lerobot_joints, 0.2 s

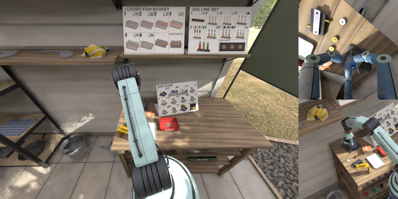R joints 76 43 75 10 59 5, 132 -587 139, 0 0 -100, 7 -100 0, 30, tips 0 -23 132, 20 12 133, -20 11 132. Torso joints 256. Base. Head -90 38. Camera -26 124 718, 0 -79 -61, -100 0 0
{"j1.pos": 76.0, "j2.pos": 43.3, "j3.pos": 75.5, "j4.pos": 9.8, "j5.pos": 59.5, "j6.pos": 4.9, "grip.pos": 21, "thumb_x.pos": 0.0, "thumb_y.pos": -23.1, "thumb_z.pos": 131.9, "index_x.pos": 20.0, "index_y.pos": 11.6, "index_z.pos": 132.5, "middle_x.pos": -19.6, "middle_y.pos": 11.4, "middle_z.pos": 132.2, "t1.pos": 256.2, "forward.pos": 0.0, "left.pos": 0.0, "turn_left.pos": 0.0, "pan.pos": -89.8, "tilt.pos": 37.5}

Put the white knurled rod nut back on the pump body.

{"j1.pos": 72.9, "j2.pos": 42.4, "j3.pos": 81.5, "j4.pos": 10.6, "j5.pos": 54.3, "j6.pos": 11.3, "grip.pos": 21, "thumb_x.pos": 0.0, "thumb_y.pos": -23.1, "thumb_z.pos": 131.9, "index_x.pos": 20.0, "index_y.pos": 11.7, "index_z.pos": 132.4, "middle_x.pos": -19.7, "middle_y.pos": 11.6, "middle_z.pos": 132.1, "t1.pos": 256.1, "forward.pos": -0.2, "left.pos": 0.0, "turn_left.pos": 0.0, "pan.pos": -89.7, "tilt.pos": 37.5}
